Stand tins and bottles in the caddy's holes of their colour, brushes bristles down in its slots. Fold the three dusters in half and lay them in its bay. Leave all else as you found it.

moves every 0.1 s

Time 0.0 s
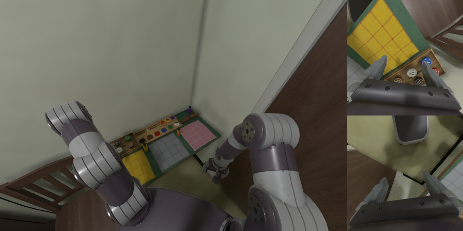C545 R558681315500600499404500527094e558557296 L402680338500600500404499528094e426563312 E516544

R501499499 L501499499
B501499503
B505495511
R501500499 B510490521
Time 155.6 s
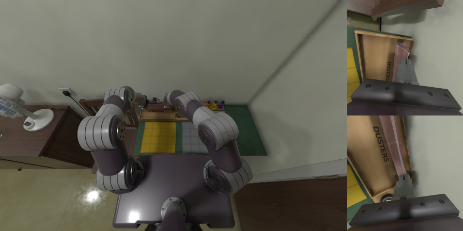C558 R490692397500587550500450587002e516595323 L446690399500587550500450587002e450589323 E500558

R502501497 L500501497
hold
hold
hold
R501499498 L500499498
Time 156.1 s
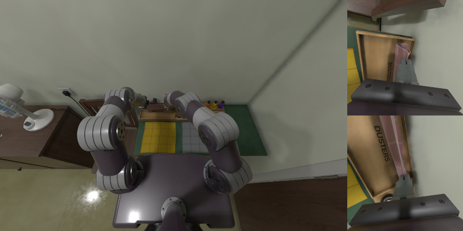C558 R490692396500586550500450586002e516596322 L446691398499587550501450587002e450589323 E500558

R501500497 L500500497
R502502495 L500502495500500500500
R502505493 L500505493
R501507491499501499500 L500507491500500500500
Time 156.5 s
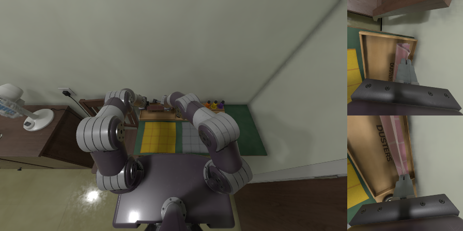C558 R490694394500586550500450586002e516596321 L446692397500587550500450587002e450591322 E500558

R501508489e500508495 L499508489499500500500e500505498
R501509488499500500500 L499508488
R501509488499500500500 L500508488499500500500
R501509488498500500500 L500508488
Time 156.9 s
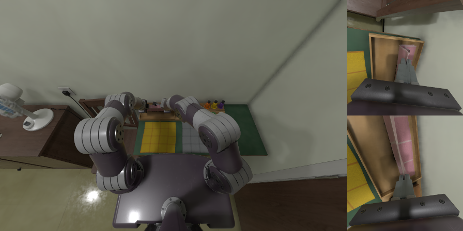C558 R490697390500587549500451587002e516598319 L446695393500587549500451587002e450592319 E500558

R501509488 L500509488499500500500
R501510488499500500500 L500509488499500500500
R501509489499500500500 L500509488499500500500
R501509488498500500500 L500509488499500500500
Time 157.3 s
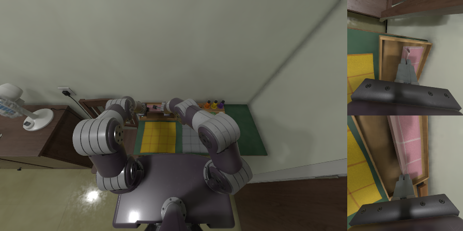C558 R490701386500588547500453588002e515600318 L446700388500588547500453588002e450596316 E500558

R501508488 L500508488
R502507489 L500507490499500501500
R501506492 L500506492
R501504495 L500503494
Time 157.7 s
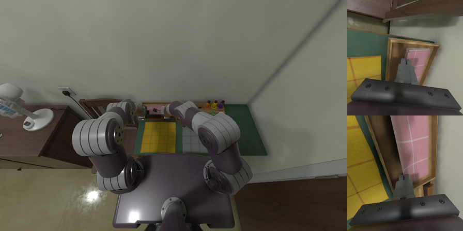C558 R490705381500589546500454589002e515602316 L446704384500589546501454589002e450598314 E500558

L500501496
R501499498
hold
hold
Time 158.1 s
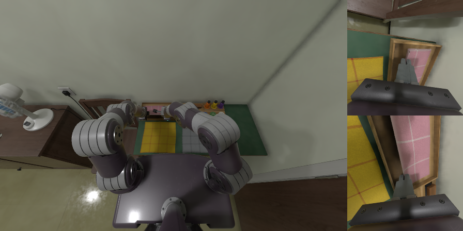C558 R490706380500589545500455589002e515603316 L446705383500589546501454589002e450599313 E500558

hold
R502500499499501500500 L500500499499499500500
R502501499 L500501498
R501502498498500500500e500502503 L501502498499500500500
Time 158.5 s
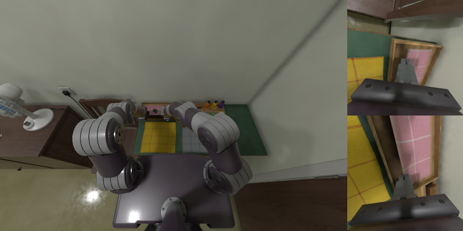C558 R490707380500590544501456590002e515603316 L446705382500589545500455589002e450599314 E500558

R501502498e501504501 L501503497498500500500
R502502498498500500500e501504501 L500502497498500500500
R502502499498500500514e501503502 L500501499499500500514
R502499501e501502502 L500499501
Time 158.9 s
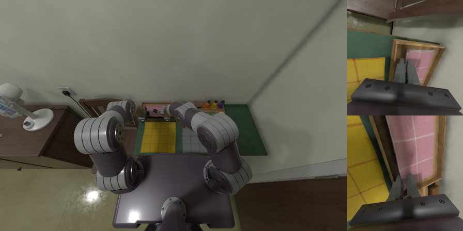C558 R490708380501591541501459591016e515604317 L446706382500591542500458591016e449598316 E500558

R501496504e501501502 L501497504
R500497503 L501497503
R500498501 L501498500
R500497498 L501497497
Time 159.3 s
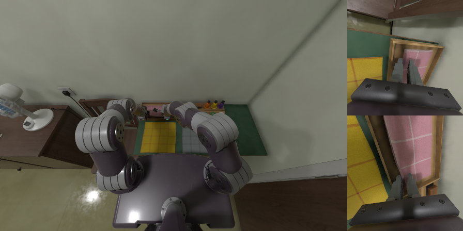C558 R490707381501591541501459591016e516604317 L446706383500591542500458591016e449598317 E500558

R500495495 L501495495
R500492493 L501492493
R501490491 L500491491
R501489490 L500489490
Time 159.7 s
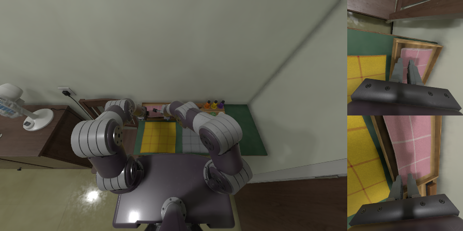C558 R490704378500591542501458591016e516601315 L446703380500590543500457590016e449595315 E500558

R501489489 L501488490
R501489490e503493491 L501489491
R501491492e504496491 L501491491
R500494495 L500494495
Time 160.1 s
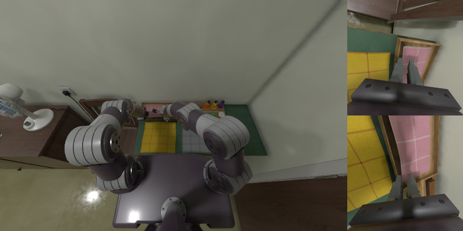C558 R490700375500591542501458591016e517598311 L446699377500590543500457590016e450591311 E500558

L500498497
hold
hold
R502499496 L502499496499500501500
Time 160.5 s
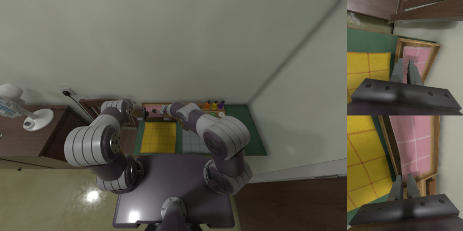C558 R490700374501591542501458591016e517598311 L446699376500591542500458591016e450591311 E500558

R502499490498500500505 L503499491498500501505
R503499481495500500500 L504499482495500500500
R505499473492500500509 L505499473491500500512
R506500467488500500500 L506499467488500500500
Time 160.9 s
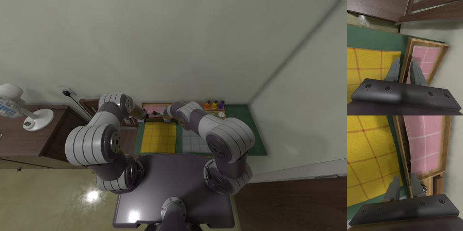C558 R492700365501594533501467594030e517594309 L448699368500594533500467594031e450585314 E500558

R506501465485500501510 L506500465486500500510
R505503465485499501500 L506503466485500500500
R505505465485499500505 L506505466485500500505
R506508465486500500500 L506508465485500500500
